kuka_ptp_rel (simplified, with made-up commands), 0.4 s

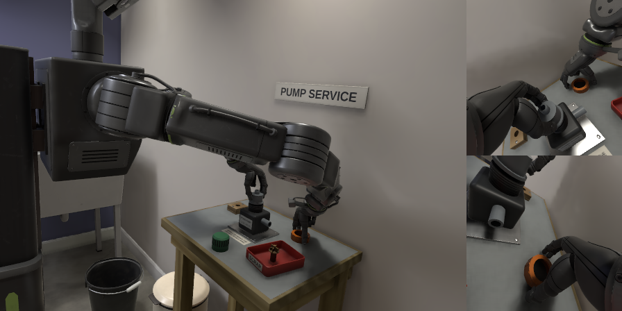R joints 79 47 -106 74 117 -33 -45, 587 -226 18, 0 0 -100, 58 82 0, 71, tips 12 -2 105, 20 81 105, 5 80 106, -8 34 55, -18 33 50. L joints 89 6 -105 99 45 -74 111, 496 -112 114, 3 -19 -98, -100 -4 -3, 29, tips 13 -18 104, 19 -61 106, 5 -59 106, -9 -36 47, -18 -35 43. Torso joints 736. Camera -112 -748 421, 61 76 -21, 79 -61 9

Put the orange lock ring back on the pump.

R: PTP_REL {A1 0.29, A2 0.10, A3 -0.05, A4 0.18, A5 -0.07, A6 -0.17, A7 0.23}
R: GRIP(70.3)
L: PTP_REL {A1 1.49, A2 -0.42, A3 -1.69, A4 -0.07, A5 0.95, A6 1.30, A7 1.24}
L: GRIP(14.3)
SET_torso({t1 -2.3})
